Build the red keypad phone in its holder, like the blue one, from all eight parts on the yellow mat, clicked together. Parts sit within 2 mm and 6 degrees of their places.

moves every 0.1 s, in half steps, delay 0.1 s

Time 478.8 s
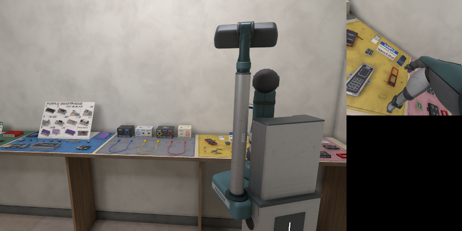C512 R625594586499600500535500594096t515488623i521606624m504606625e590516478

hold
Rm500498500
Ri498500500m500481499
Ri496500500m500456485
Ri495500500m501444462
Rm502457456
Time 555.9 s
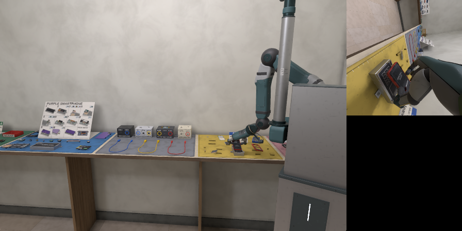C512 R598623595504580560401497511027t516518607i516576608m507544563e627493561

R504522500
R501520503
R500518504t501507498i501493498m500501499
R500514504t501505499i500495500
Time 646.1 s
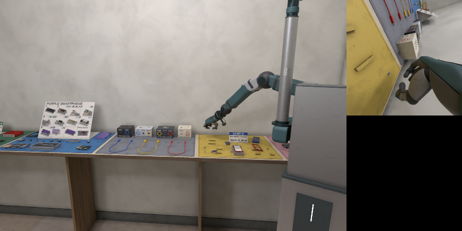C512 R568621671516582554404500528009t518530606i518564608m506543574e631524579

R478524510
R488512505
hold
hold
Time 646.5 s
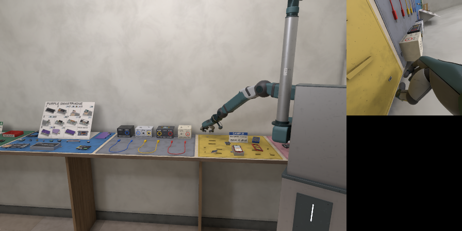C512 R563627674516582556404500527009t518530606i518564608m506543574e629535580

hold
hold
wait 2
R500520500
R500538500
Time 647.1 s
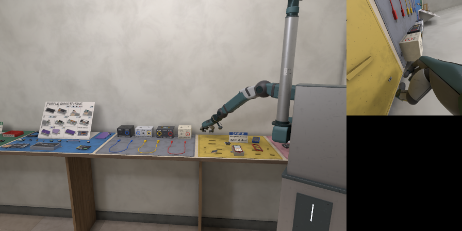C512 R563627674515582556404500527009t518530606i518564608m506543574e629535580

R500546500
R498538499
R501528498
R501520498
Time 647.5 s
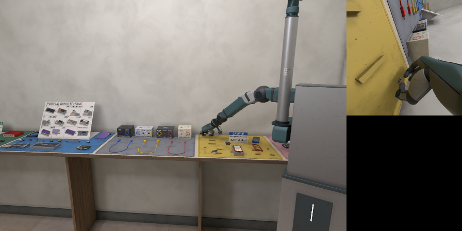C512 R563635674515582556404500527009t518530606i518564608m506543574e629542581

R500510500
hold
hold
Rt500504501i500496501
hold
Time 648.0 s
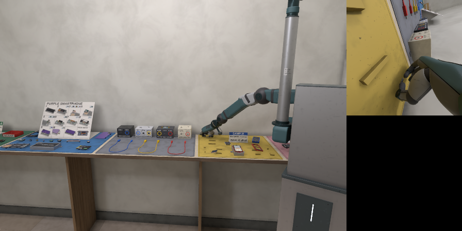C512 R563637674515581556404500527008t517530606i518563607m506543574e629545581

Rt500504500i500495500
Rt501503500i501495500
Ri501495500
Rt500502500i500495500
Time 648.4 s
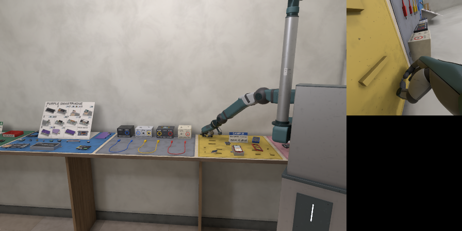C512 R563636674515581556404499527002t517534606i518559608m506543574e629545581

Rt500499499i500499499
Rt500501498i500497498m500500498
Ri501497498m500500497
Rt501503499m500500497
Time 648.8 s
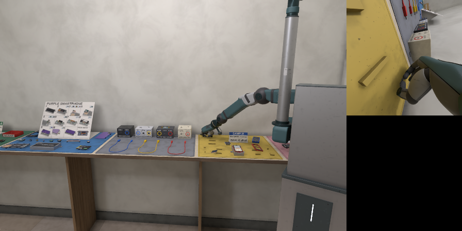C512 R563636674515581556404499527002t517534606i518558607m506543574e629545581

Ri501496499m500500497
Rm500500497
Rm500500497
R503504499m500500497
R503496499
R503486497m500500497
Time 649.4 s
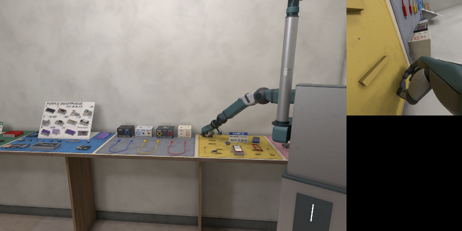C512 R563636674515581556404499527002t518534606i519558608m506543569e629545581

R504474493i500497499
R509468484500498500500t500502499i500498499m500501499
R515468471m500501501
R521472458502498501500
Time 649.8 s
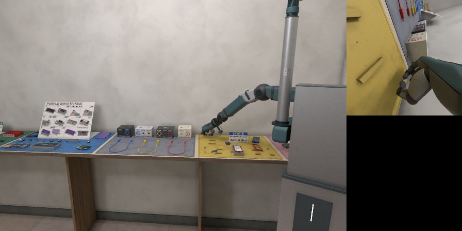C512 R564632672515581556404500526002t518534606i518558608m507544565e629538580

R528478444m500500502
R535484434501496498500
R540488425501496498500
R545492418501496498500
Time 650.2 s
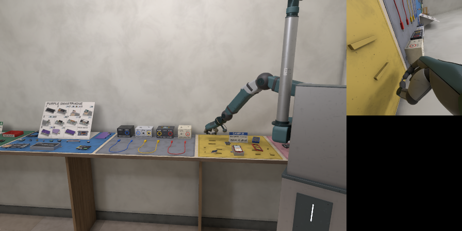C512 R569628662514581557403499525002t518534606i518558608m507544567e629522578

R548494412501496498500t500503499i501496499
R551494409501496498500i501496498m500500499
R554494408502496501500t500504499
R554494408502496501500t500505498i501495497m500500498
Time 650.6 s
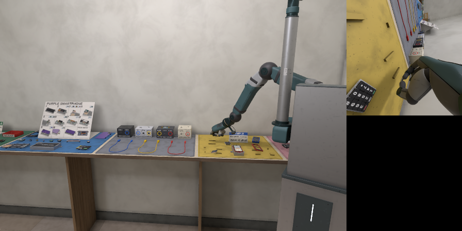C512 R578626644513580559402500521002t518534607i519557608m507544568e631508573

R555494410501496498500
R555492410501496498500i500496498m500500498
R554494414501496498500t500504498
R550494421503496499500
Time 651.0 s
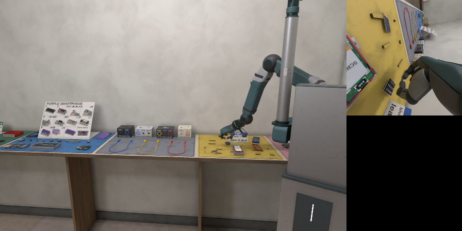C512 R588625628511579560402499519002t518533607i519557608m507544566e633498567

R543496436
R535496448500498500500
R526498464500498500500
R519498474t500503498i501497498m500500501
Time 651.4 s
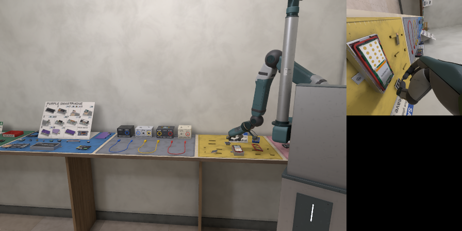C512 R598623611509578561401499516002t518533607i518557608m507544565e634493564

R511500487m500500502
hold
Rt500503499m500500502
hold
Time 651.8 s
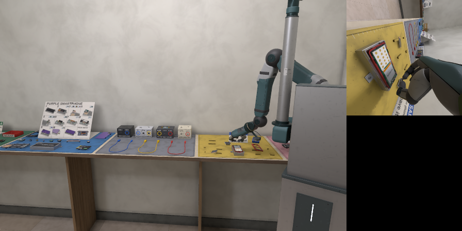C512 R601623608509578562401499515002t518534607i519557608m507544566e635492563

hold
hold
hold
R500512500
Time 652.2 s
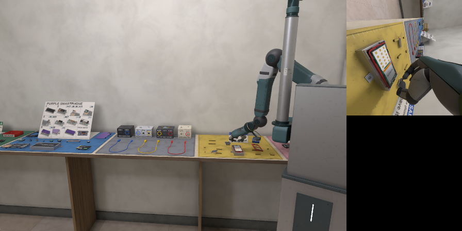C512 R601623608509578561401499515002t518533607i519557608m507544567e635492564

R500524500
R499528502501498498500
R499522502
R501516498
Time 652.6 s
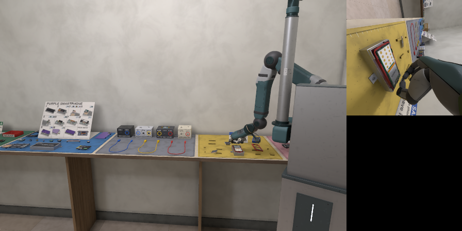C512 R601627608509578562401500515002t518533607i519557608m507544567e633496565

R501512498
R500508500
R500506500
R502506501
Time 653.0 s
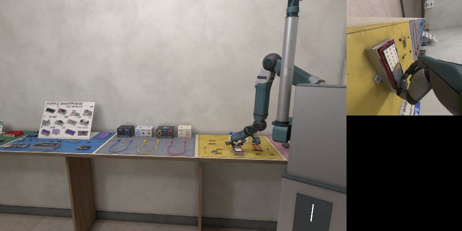C512 R601629608509578562401500515002t517533607i519557608m507544567e632498566

R501504503
Ri500496498
R497504501t502503499
R498504499t502504499i501495498m500500499
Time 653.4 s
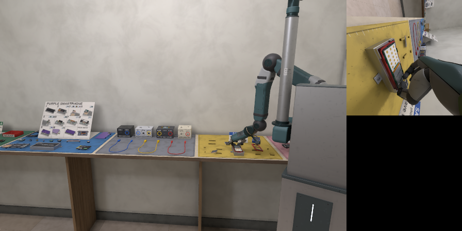C512 R601629608509578562401500515002t516534606i519558608m507544567e632498567

R499504497i501495498m500500498
R501504496
R503504497
R503504499m500501499
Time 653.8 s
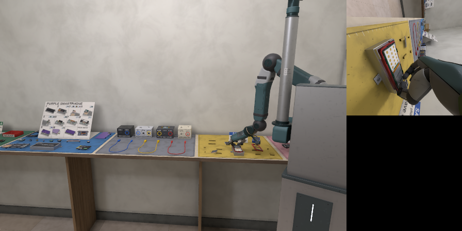C512 R601629608509578562401500515002t516534606i519557608m507544566e632498566

R502504501
hold
hold
hold
hold
